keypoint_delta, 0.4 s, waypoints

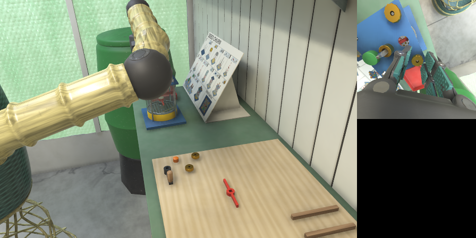R -155 362 1092, 0 100 0, -88 0 48, 32. Base. Camera 555, -3 47 88, 100 6 0

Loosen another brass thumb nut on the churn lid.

R500500500489500487510500514 B500500501
